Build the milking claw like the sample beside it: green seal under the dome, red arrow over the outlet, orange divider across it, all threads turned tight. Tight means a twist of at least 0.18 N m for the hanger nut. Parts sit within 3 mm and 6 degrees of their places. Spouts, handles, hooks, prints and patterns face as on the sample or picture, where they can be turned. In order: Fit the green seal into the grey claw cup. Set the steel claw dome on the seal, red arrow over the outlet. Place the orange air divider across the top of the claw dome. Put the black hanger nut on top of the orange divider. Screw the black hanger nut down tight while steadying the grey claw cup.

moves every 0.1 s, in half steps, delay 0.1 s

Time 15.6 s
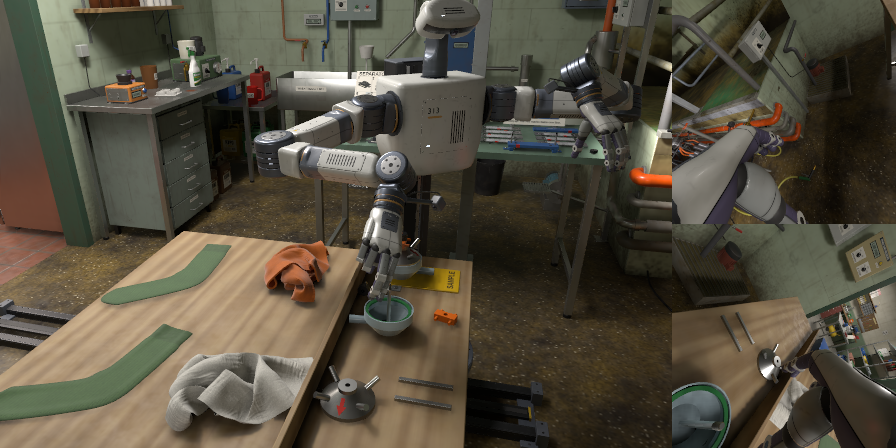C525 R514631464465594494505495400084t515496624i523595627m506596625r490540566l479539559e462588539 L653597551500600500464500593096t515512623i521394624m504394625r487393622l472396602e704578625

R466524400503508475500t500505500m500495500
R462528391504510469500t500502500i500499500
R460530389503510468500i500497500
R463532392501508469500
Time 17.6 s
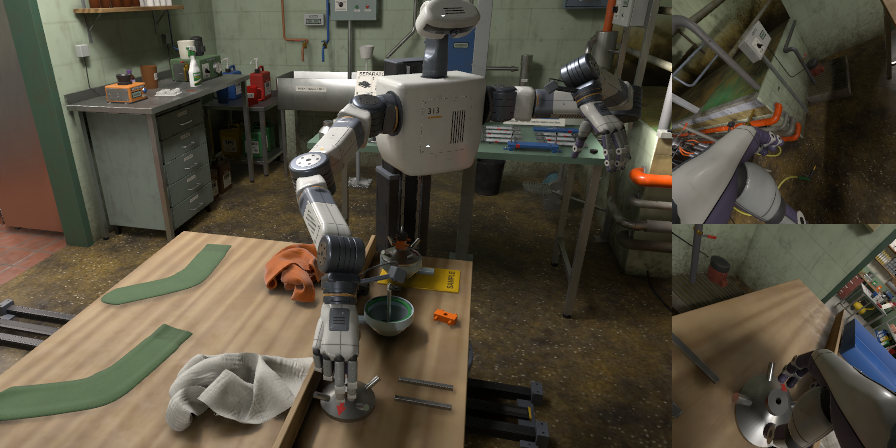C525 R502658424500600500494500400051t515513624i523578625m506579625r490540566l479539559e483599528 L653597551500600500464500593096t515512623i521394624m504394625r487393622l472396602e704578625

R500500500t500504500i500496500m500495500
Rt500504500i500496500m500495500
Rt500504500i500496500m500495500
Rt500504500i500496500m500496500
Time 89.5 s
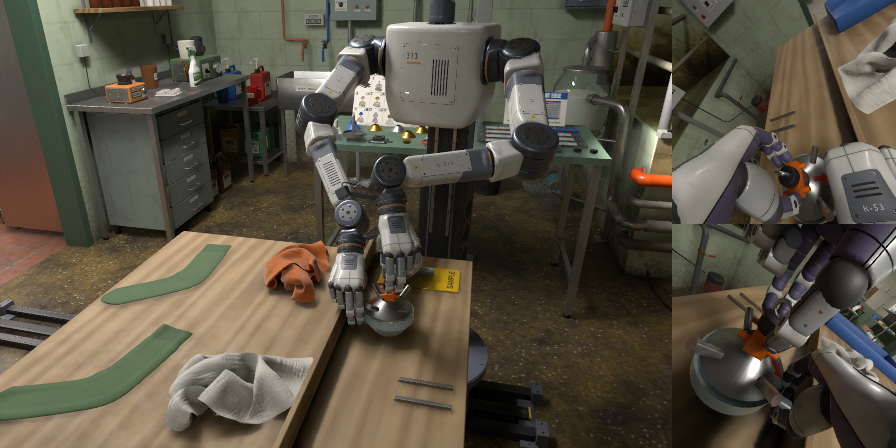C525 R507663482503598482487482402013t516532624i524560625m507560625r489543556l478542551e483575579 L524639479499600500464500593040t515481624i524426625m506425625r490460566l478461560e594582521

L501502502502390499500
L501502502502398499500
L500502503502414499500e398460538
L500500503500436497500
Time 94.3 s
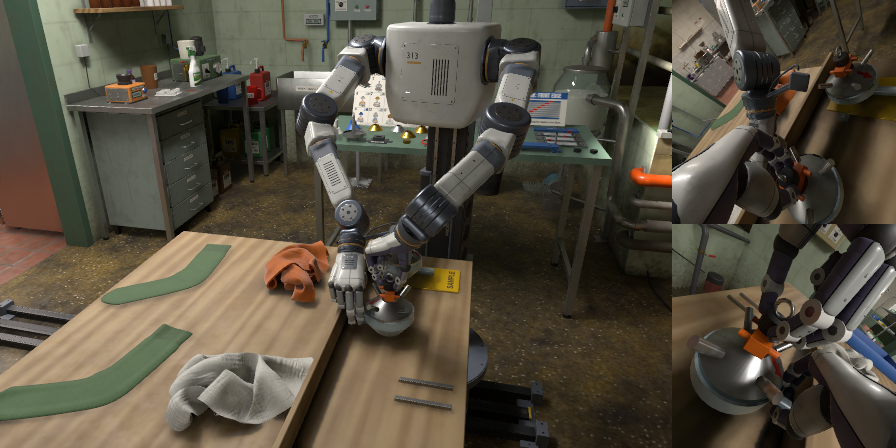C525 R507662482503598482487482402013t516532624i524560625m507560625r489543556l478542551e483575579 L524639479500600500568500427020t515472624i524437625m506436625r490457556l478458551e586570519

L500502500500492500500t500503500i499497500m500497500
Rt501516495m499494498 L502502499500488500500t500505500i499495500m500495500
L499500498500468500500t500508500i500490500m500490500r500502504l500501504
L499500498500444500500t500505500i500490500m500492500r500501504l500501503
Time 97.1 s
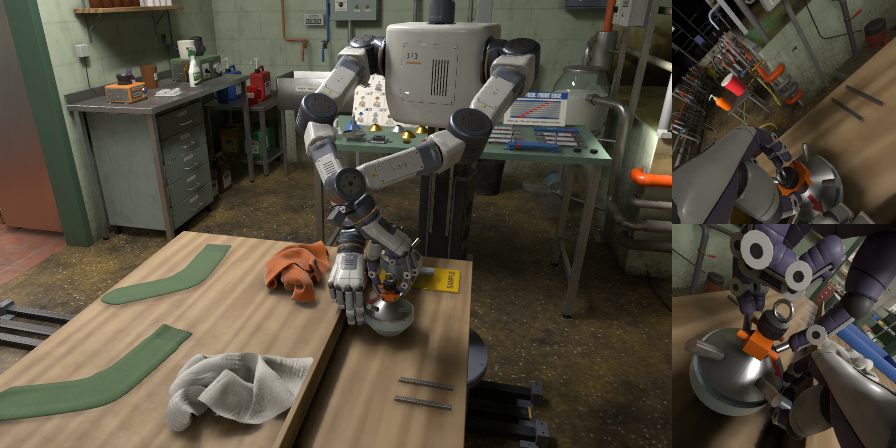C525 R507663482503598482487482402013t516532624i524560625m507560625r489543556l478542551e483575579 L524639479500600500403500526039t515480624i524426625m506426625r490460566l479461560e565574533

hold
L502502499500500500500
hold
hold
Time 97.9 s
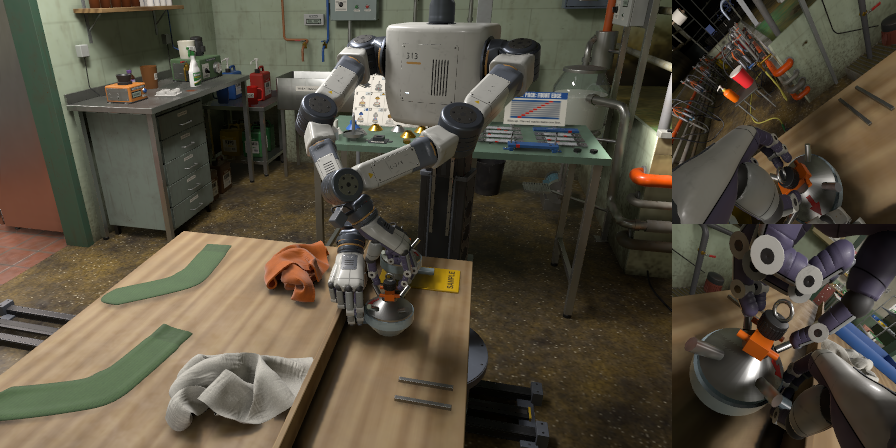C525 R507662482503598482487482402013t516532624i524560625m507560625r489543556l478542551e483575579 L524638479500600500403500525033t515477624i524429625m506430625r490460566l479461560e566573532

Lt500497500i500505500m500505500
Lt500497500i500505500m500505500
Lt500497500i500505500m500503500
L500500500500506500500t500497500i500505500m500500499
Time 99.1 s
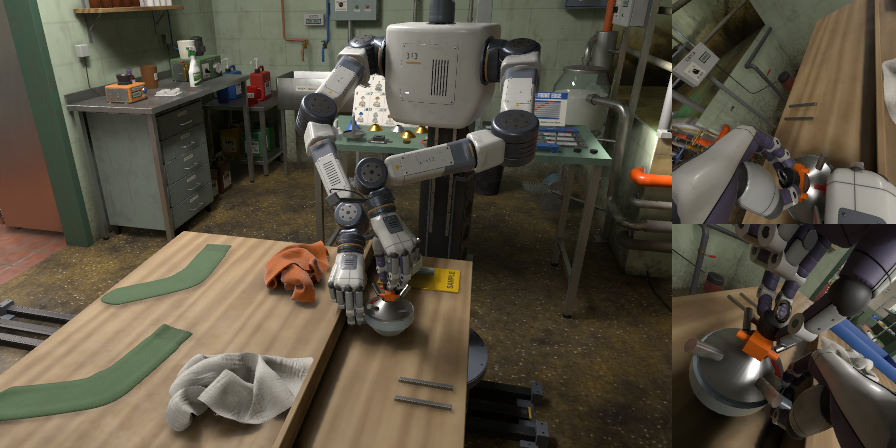C525 R507662482503598482487482402013t516532624i524560625m507560625r489543556l478542551e483575579 L524638479500600500470500595020t517472624i523438625m506437625r490460562l479461556e600572516

L500502500501610502500t499481494i499509497r500500497l500500498e594474481
L500502500501610502500l500499498
L500500500501606502500t498481494r500499497l500499498
L500502500500596500500l500499498e547470492
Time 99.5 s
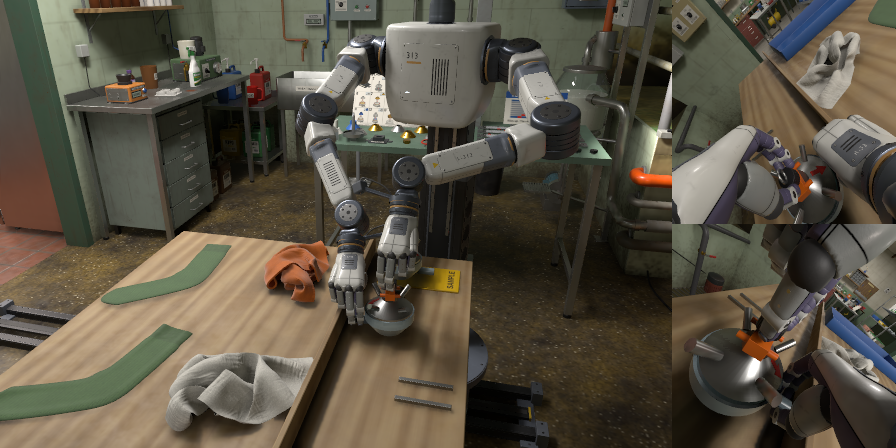C525 R507662482503598482487482402013t516532624i524560625m507560625r489543556l478542551e483575579 L524639479501600500545500589019t517472624i524438625m507437625r490460559l479460553e616567513

L500502497501588502500
L499502496501576502500m499510496r499499499l500499499
L499502496501566502500
L501500494500560500500
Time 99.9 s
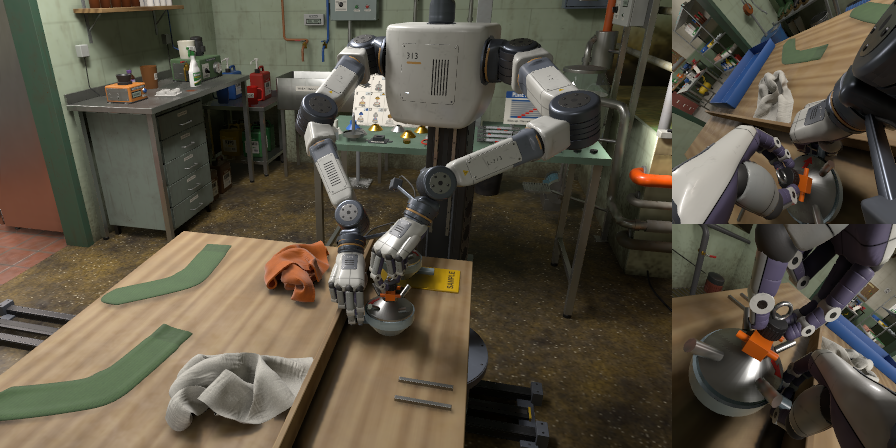C525 R507662482503598482487482402013t516532624i524560625m507560625r489543556l478542551e483575579 L524639480501600500587499549019t516472624i524439625m506436625r490459557l478459551e620562512

L501500494500560500500r500498499
L498502494501562502500
L496500495501564502500e476544511
L498500497500570500500e459558516
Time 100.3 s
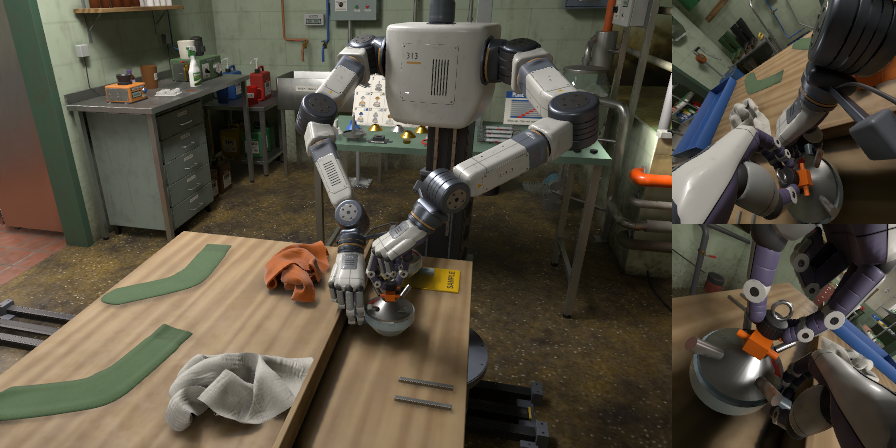C525 R507662482503598482487482402013t516532624i524560625m507560625r489543556l478542551e483575579 L524639479500600499600500508019t516472624i524439625m506436625r490457556l478458551e618567513

L498502497502586499500
Rm499493497 L499502498502594499500
L497502500503584500500
L497502500502568499500
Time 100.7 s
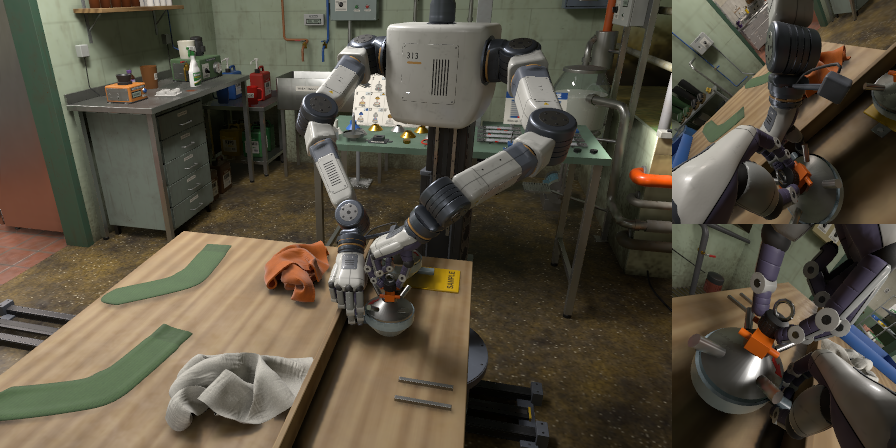C525 R507662482503598482487482402013t516532624i524560625m506560625r489543556l478542551e483575579 L524639479500600499587499450019t516472624i524439625m506436625r490457556l478458551e600572516

L497502500500552500500
L497500500500530500500
hold
hold
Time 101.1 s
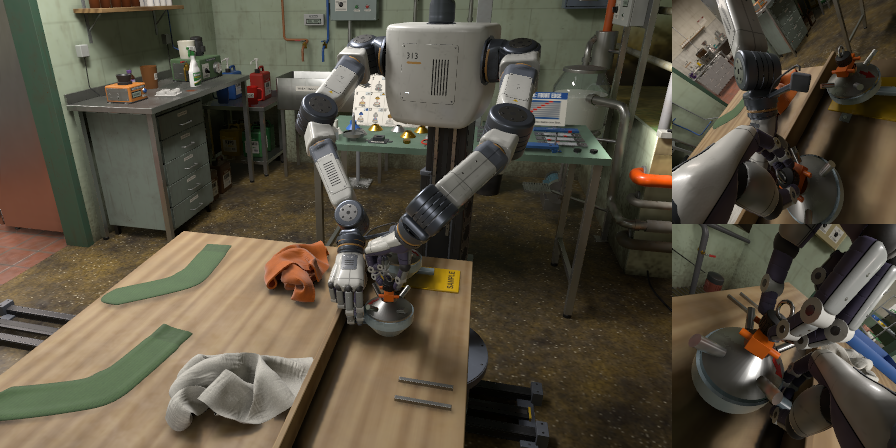C525 R507663482503598482487482402013t516532624i524560625m506560625r489543556l478542551e483575579 L524639479500600500568500427019t516472624i524439625m506436625r490457556l478458551e586570519

hold
L500500500499498498500t499484495i499507498m500508497
L500500500500494500500t499493498i499503499m500504499
L500502500500492500500t500501500i500499500m500499500
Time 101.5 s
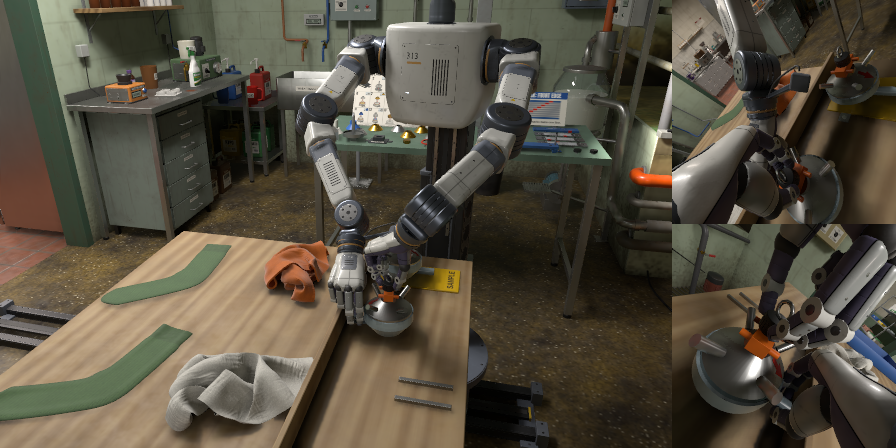C525 R507663482503598482487482402013t516532624i524560625m506560625r489543556l478542551e483575579 L524639479500600500569499427019t516472624i524439625m506436625r490457556l478458551e588571519

L500502500500488500500t500503500i500497500m500497500
L499502498500466500500t500504500i500495500m500495500
L499500498500442500500t500508500i500489500m500491500r500501504l501502502
L502500499500422500500m500493500l501503503
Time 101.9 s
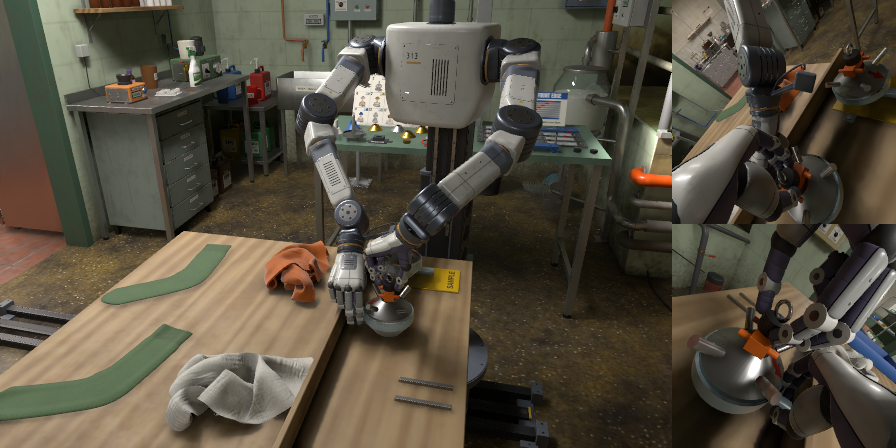C525 R507663482503598482487482402013t516532624i524560625m506560625r489543556l478542551e483575579 L524639479501600500580499440028t516476624i524434625m506432625r490457556l478458551e600573516

L503500500500412500500t500503500i500494500r500502507l500502505
L501500502501410502500e592490492
L498498501500418503500r500500503l500500502
L498498501498424501500t499499500r500500502l501500502
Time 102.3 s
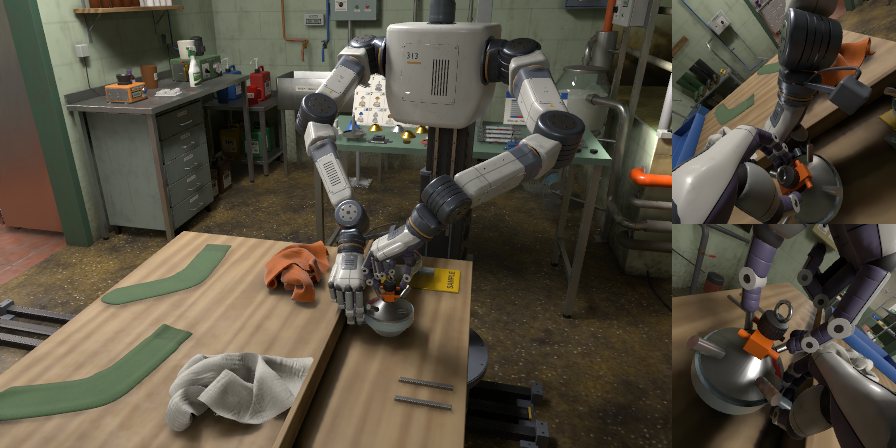C525 R507662482503598482487482402013t516532624i524560625m506560625r489543556l478542551e483575579 L524639479501600500600499496039t516481624i524426625m506426625r490459563l478461556e618572514

L500500503500428500500r500500502e529490498
L500500500501430502500
L500502500501430502500r500500502l500500502
L500500500500428500500
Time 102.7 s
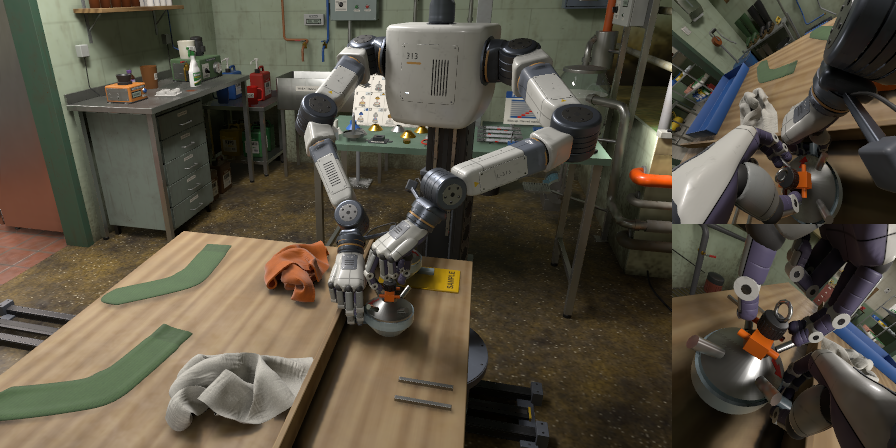C525 R507662482503598482487482402013t516532624i524560625m506560625r489543556l478542551e483575579 L524639479500600500590500545039t515480624i524426625m506426625r490459565l479461558e622571514

L497500500500418500500
L499500498500408500500
L499498498500398500500e447528510
L499500498499392498500
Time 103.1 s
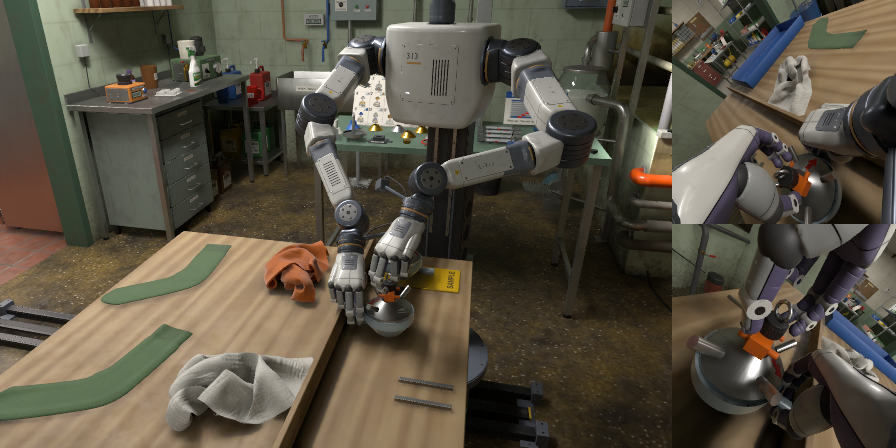C525 R507662482503598482487482402013t516532624i524560625m506560625r489543556l478542551e483575579 L524639479500600501549499587038t515480624i524426625m506426625r490459566l479461559e616576516

Rt500516495i498489496m500494497 L499500498499390498500
L500502500499390498500e402520520
L500500500499390498500
L499498498500390497500
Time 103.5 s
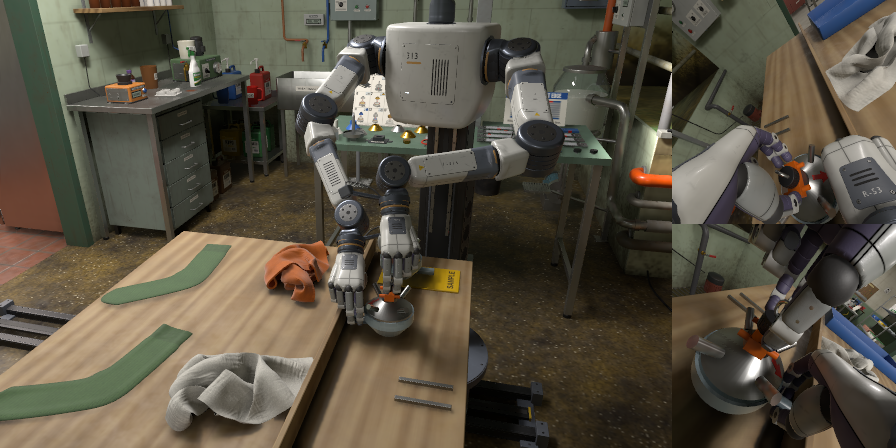C525 R507663482503598482487482402013t516532624i523560625m506560625r489543556l478542551e483575579 L524639479499600500475500597038t515480624i524426625m506426625r490459566l479461559e597581520

L500500500502388499500
L501502502502392499500e383484542
L500502503502408499500
L500500503502422499500
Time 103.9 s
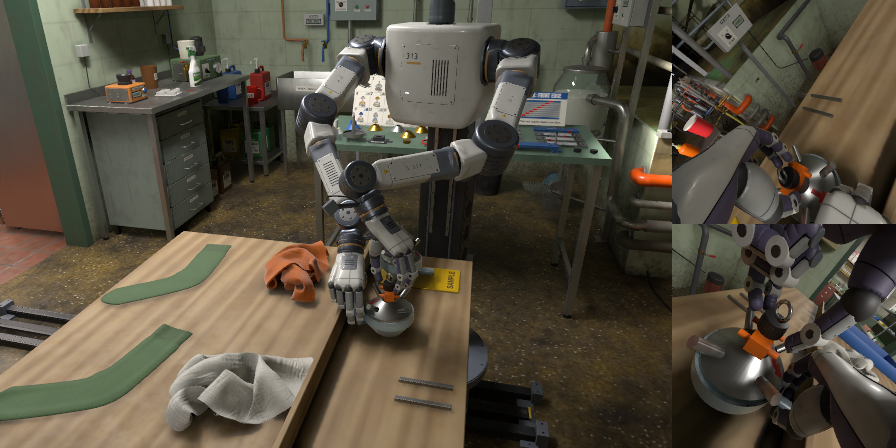C525 R507663482503598482487482402013t516532624i523560625m506560625r489543556l478542551e483575579 L524639479499600500415499553038t515480624i524426625m506426625r490459566l479461559e575579528

L501500502500446500500e428460530
L501500502
L502500499499494498500
hold
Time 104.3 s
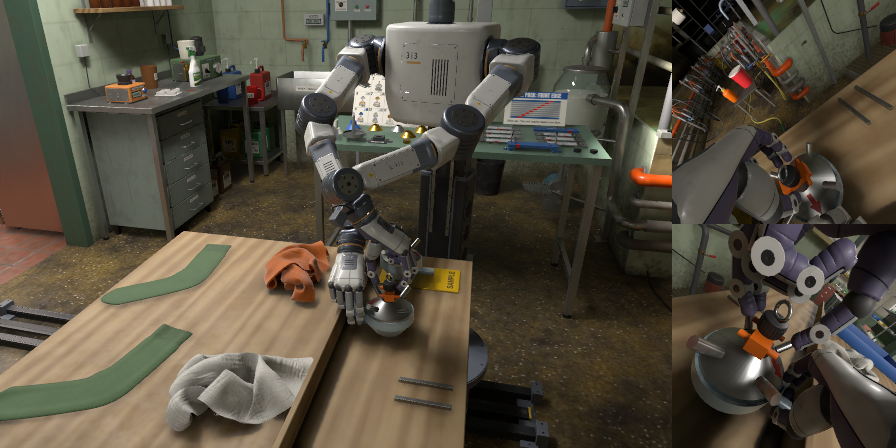C525 R507663482503598482487482402013t516532624i523560625m506560625r489543556l478542551e483575579 L524639479499600500403499525038t515480624i524426625m506426625r490459566l479461559e565574532

hold
L499500498t500496500i500504500m500505500
L500500497
Lt500496500i500504500m500505500
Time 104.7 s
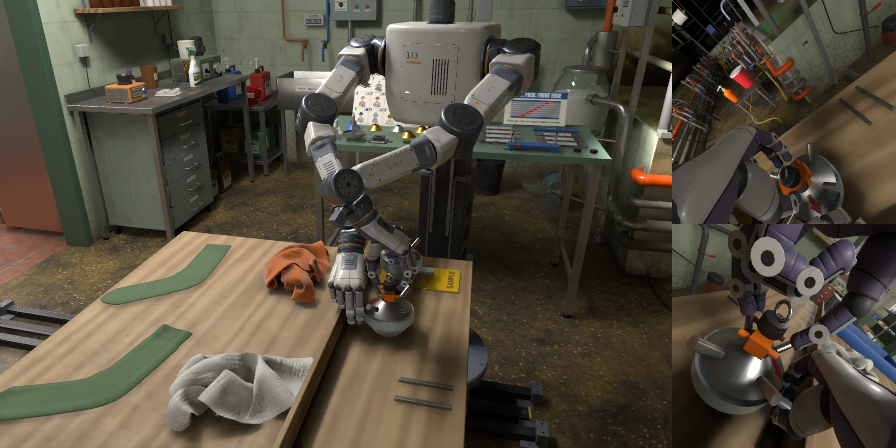C525 R507663482503598482487482402013t516532624i523560625m506560625r489543556l478542551e483575579 L524639479500600500403500524034t515478624i524428625m506429625r490459566l479461559e565573533

L500500500500502500500t500497500i500504500m500505500e505494494
L500500500t500497500i500504500m500505500e506494491
Lt500497500i500504500m500505500e505494494
Rt499516495 Lt500497500i500505500m500501500
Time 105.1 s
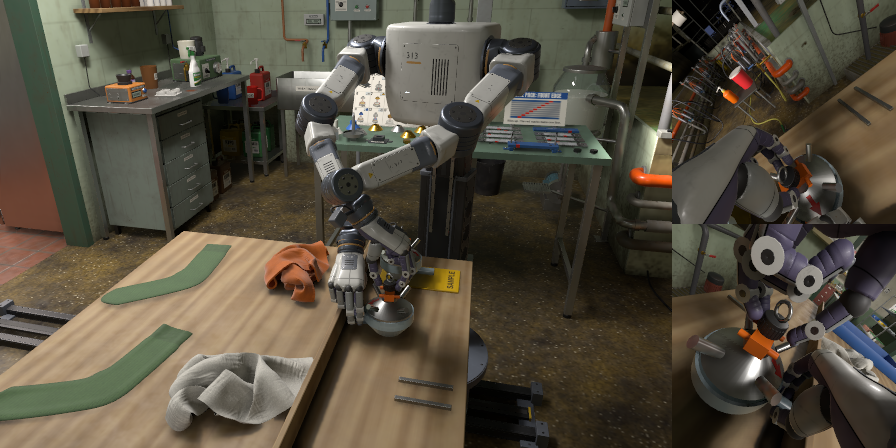C525 R507663482503598482487482402013t516532624i523560625m506560625r489543556l478542551e483575579 L524639479500600500403500525025t515474624i524433625m506434626r490459566l479461559e565572532

L500500500501506502500t500499500i500505500
L499500498501528502500t500501500i499502500
L500500500500552500500t501493498i499503499m500505498r500500499
L500502500500576500500t501487497i499505498m500508497r500500497l501500497
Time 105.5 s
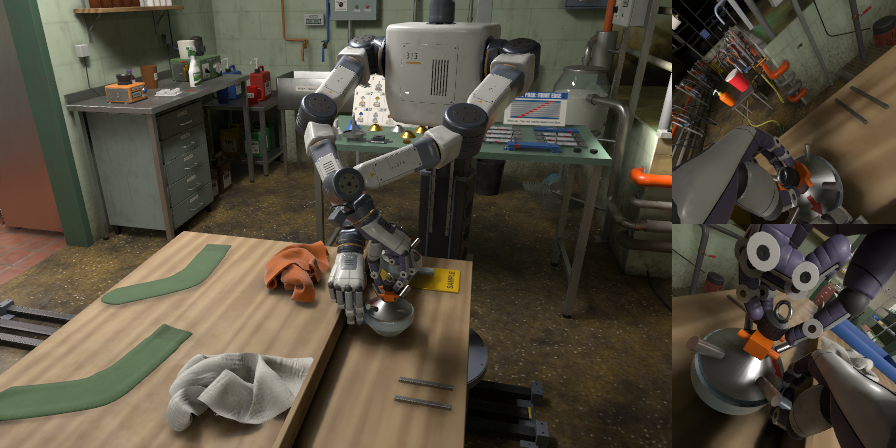C525 R507663482503598482487482402013t515532624i523560625m506560625r489543556l478542551e483575579 L524639479499600500407499537024t515474624i524436626m506434626r490459566l479461559e573574527

L502502499500594500500t501489498m500507498
L502500499500604500500t500488497m500506498r500500497e607496453
L501500502500610500500t500486496i499505498m500507497r500500497l501499497
L500500500500610500500t500484495i499506498m500507497
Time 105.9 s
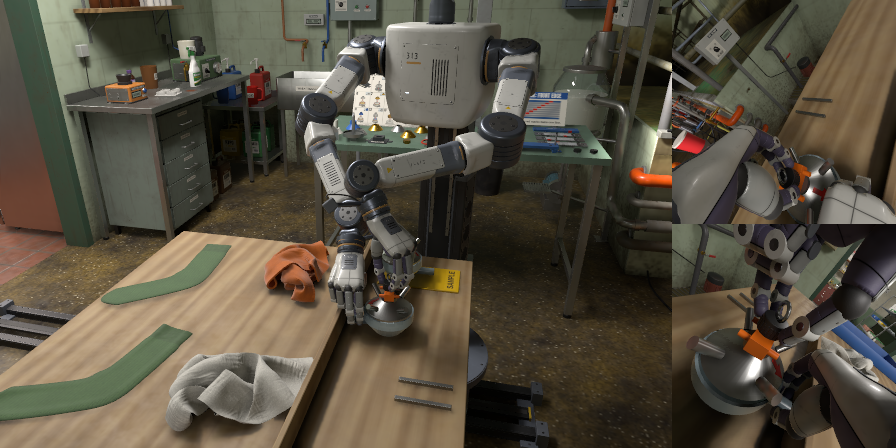C525 R507663482503598482487482402013t515532624i523560625m506560625r489543556l478542551e483575579 L524639479500600500450500587020t516472624i524437625m506437625r490459563l479461556e594575518

L500500500500610500500t499482495i498507498m500508497r500500497e601476473
L500500500500610500500i498508498m500509497r500500497l500500498
L500500500501610502500l500500498
L500500497501606502500r500499497e570470489
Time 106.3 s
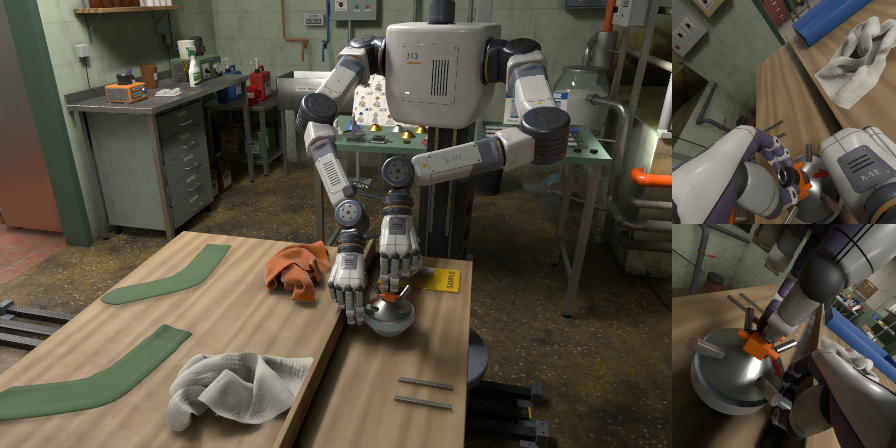C525 R507662482503598482487482402013t515532624i523560625m506560625r489543556l478542551e483575579 L524639479501600500525500597020t517471624i523437625m506436625r490459559l479460553e613570514

L500502497501598502500l500499499
L500502497501588502500
L500502497501576502500r499499499l500499499
L500502497501568502500
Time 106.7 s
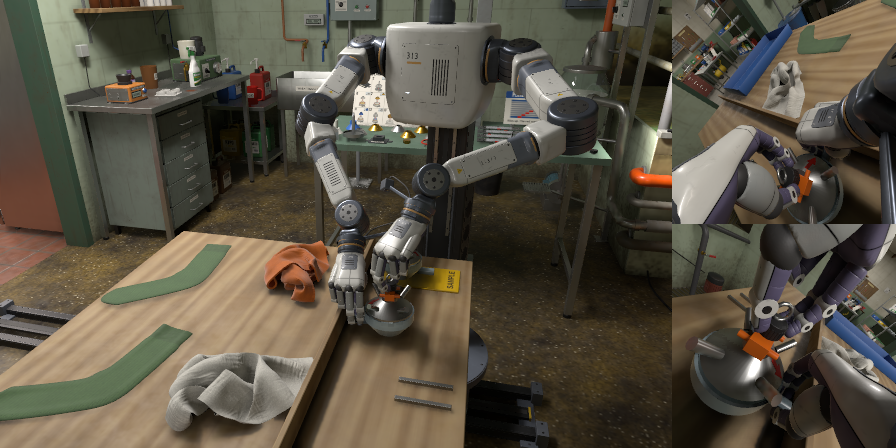C525 R507663482503598482487482402013t515532624i523560625m506560625r489543556l478542551e483575579 L524639479501600500580499560020t516471624i523437625m506436625r490458557l479459552e620565512

L499500496500564500500
L499502496500562500500
L499502496500564500500
L499500496501564502500t498483494r500499499l500499499e472542509
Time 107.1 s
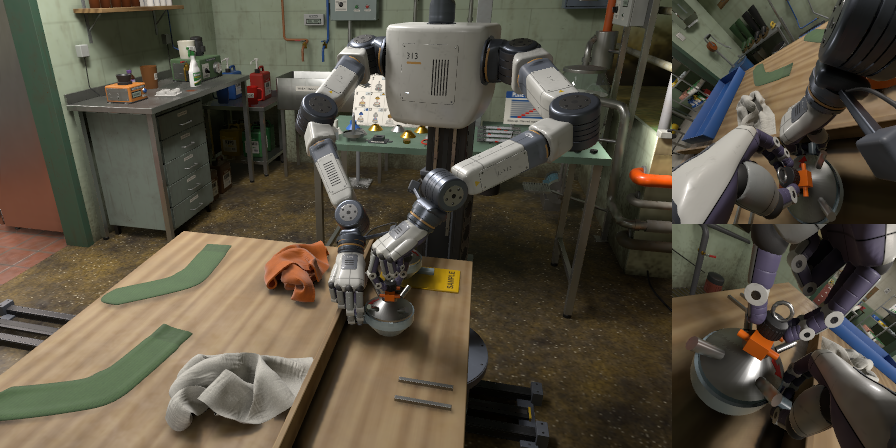C525 R507662482503598482487482402013t515532624i523560625m506560625r489543556l478542551e483575579 L524639479501600499598499518020t516471624i523437625m506436625r490458557l479459551e619566513

L499500496501568502500e457550513
L498500497503580500500e428546518
L499502498502590499500
L497502500502584499500
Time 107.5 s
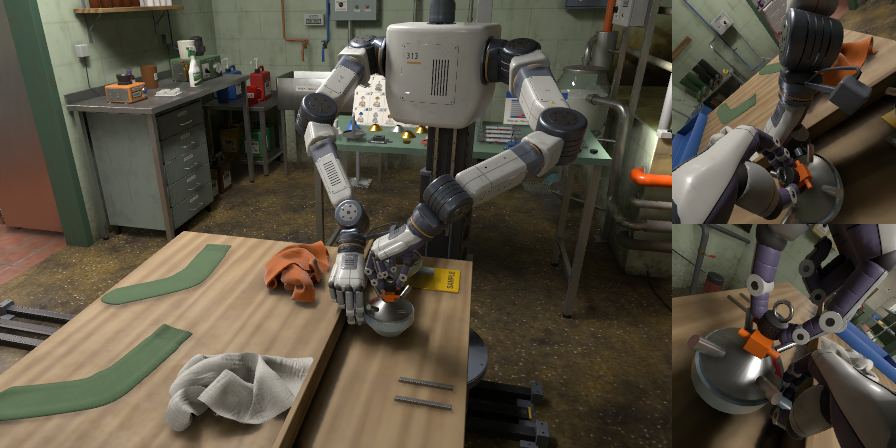C525 R507662482503598482487482402013t515532624i523560625m506560625r489543556l478542551e483575579 L524639479500600500594500466020t516471624i523437625m506436625r490457556l478458550e606574516

L497500500500568500500
L497502500500554500500
L499500498500534500500
hold
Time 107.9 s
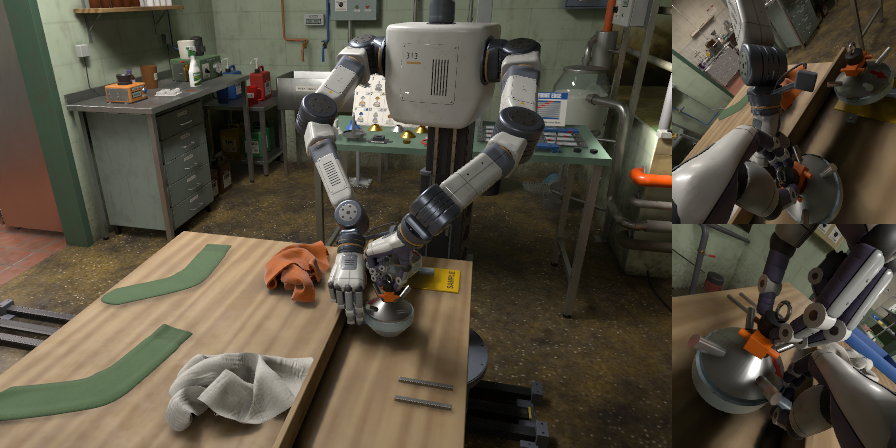C525 R507663482503598482487482402013t515532624i523560625m506560625r489543556l478542551e483575579 L524639479499600500570500428020t516471624i523437625m506436625r490457556l478458550e586571519

hold
L500500500
hold
Rm500495498
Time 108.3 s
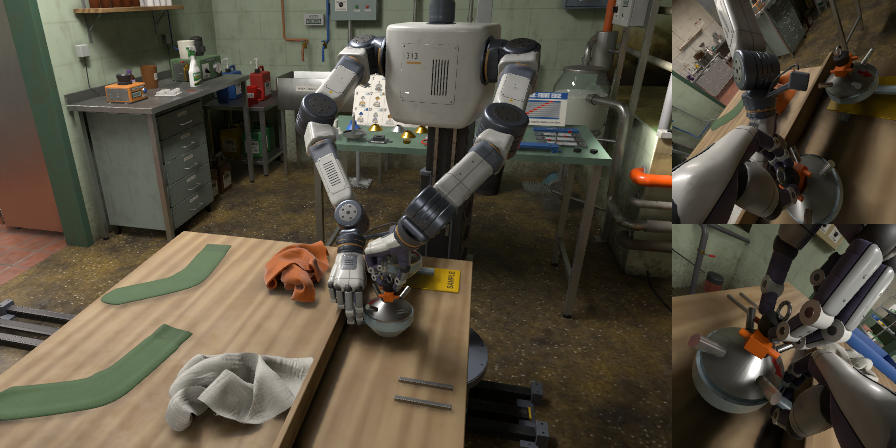C525 R507663482503598482487482402013t515532624i523560625m506560625r489543556l478542551e483575579 L524639479500600500568500427020t515471624i523437625m506436625r490457556l478458550e585571520

hold
Lt499491498i500504499m500505498
L500500500500496500500t500499500i500500501m500501500
L500500500500494500500t500502500i500498500m500498500
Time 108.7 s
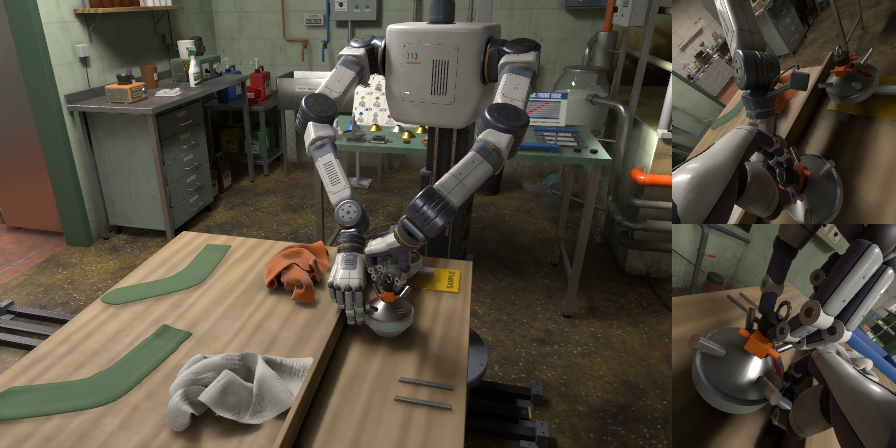C525 R507663482503598482487482402013t515532624i523560625m507560625r489543556l478542551e483575579 L524639479500600500569500427021t515472624i524437625m506436626r490457556l478458550e586571519

L500500500500492500500t500504500i499496500m500496500
L499502498499478498500t500508500i500490500m500490500r500501502l500501501
L499502498499454498500t500508500i500490500r500503503l501502505
L502500499500434500500t500504501i500494500r500502506l500502504e611518483
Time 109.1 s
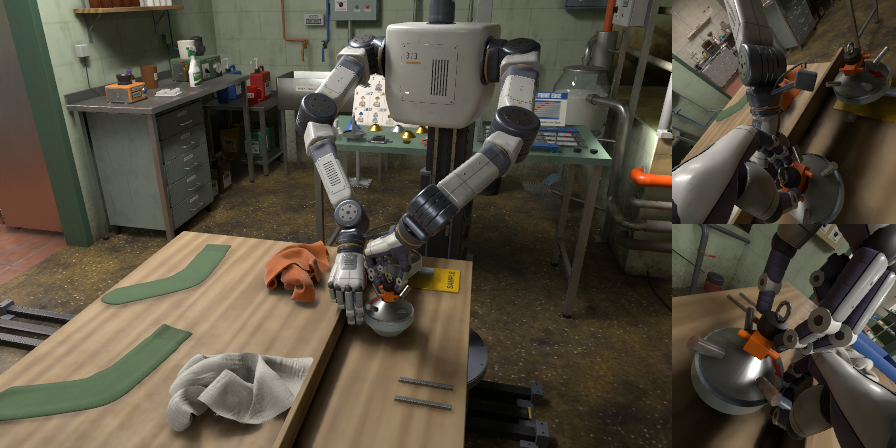C525 R507663482503598482487482402013t515532624i523560625m507560625r489543556l478542551e483575579 L524639479501600499580499440037t515480624i523428626m506427626r490458558l478459552e596573517

L503500500501420502500i500498500m500499500r500501504l501501506
L501500502501410502500t500499500
L501500502500414503500r500500502l501501504
L500498503500422503500r500500502l500500502
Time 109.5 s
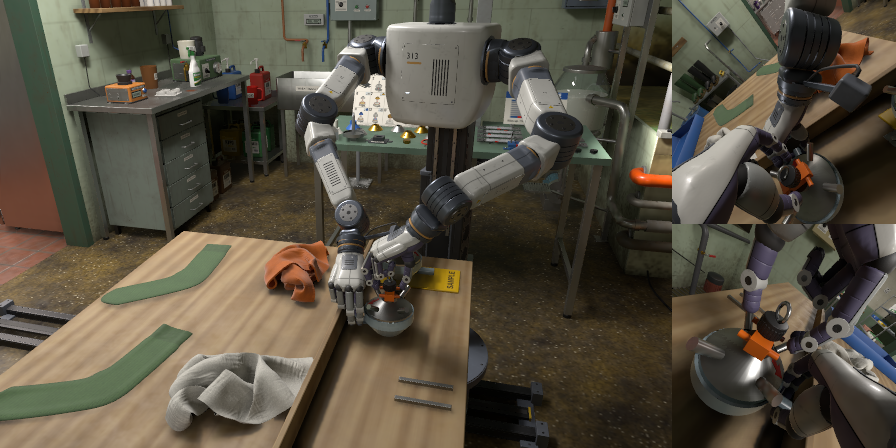C525 R507662482503598482487482402013t515532624i523560625m507560625r489543556l478542551e483575579 L524639478501600500600499494039t515480624i523426626m506426626r490460562l479461558e616575515

L500500503500426500500r500500502
L498500501500428500500r500500502l500500501
L498500501500428500500r500500502
L499500498501428502500r500500502
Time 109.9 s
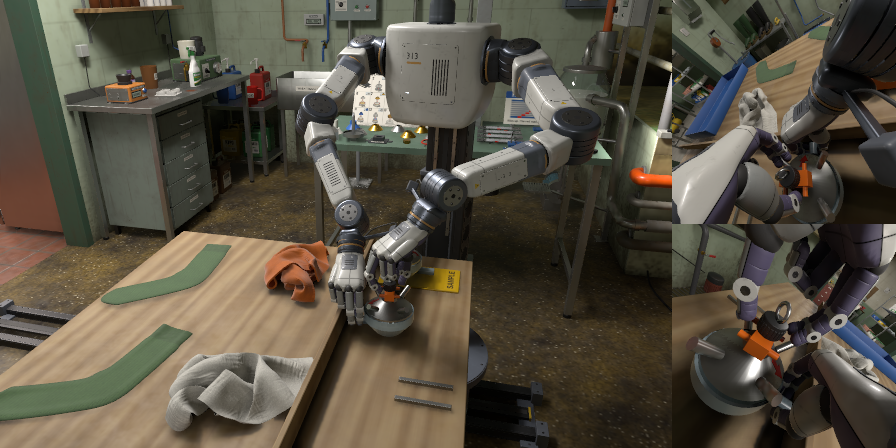C525 R507663482503598482487482402013t515532624i523560625m507560625r489543556l478542551e483575579 L524639479501600500590499544039t515480624i523426626m506426626r490460565l478461560e622572515

L499500498500422500500
L499500498500412500500
L499500498500402500500
L499500498500396500500e436528511
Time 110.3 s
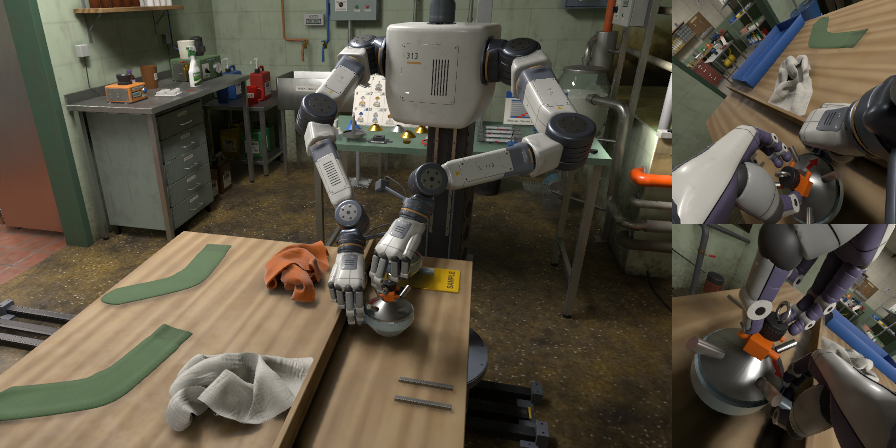C525 R507663482503598482487482402013t515532624i523560625m507560625r489543556l478542551e483575579 L524639479500600501549499587039t515480624i523426626m506426626r490460566l478461560e617577517

L500500500499392498500
L499498498499390498500
L500502500499390498500e397516524
L500502500502388499500
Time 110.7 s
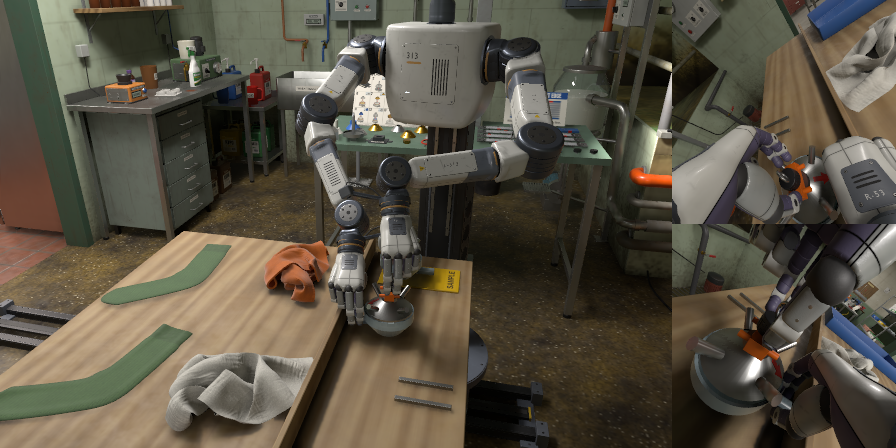C525 R507663482503598482487482402013t515532624i523560625m507560625r489543556l478542551e483575579 L524639479499600500476500597039t515480624i523426626m506426626r490460566l478461560e600582520

L500500500502388499500
L500502503502390499500
Rt501517495 L500500503500400497500
L501502504502418496500e398458535
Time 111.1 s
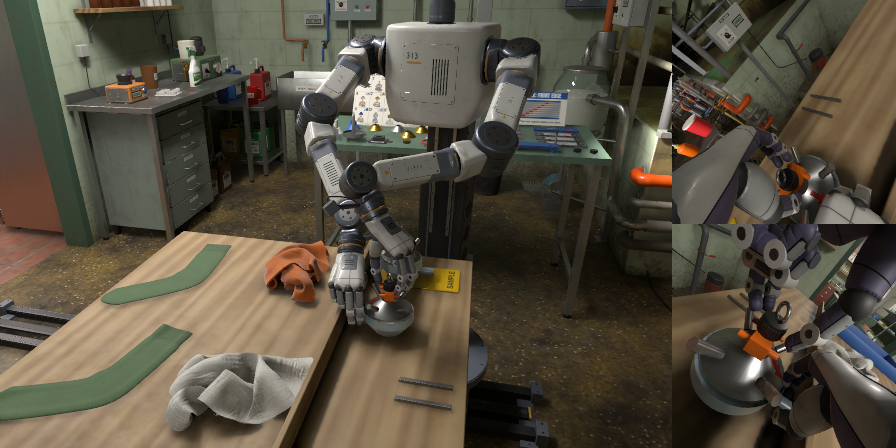C525 R507663482503598482487482402013t515532624i523560625m507560625r489543556l478542551e483575579 L524639478499600500415499553039t515480624i523426626m506426626r490460566l478461560e577581528

L500500503502434499500
L501498502500460500500
L501500502500484500500
hold
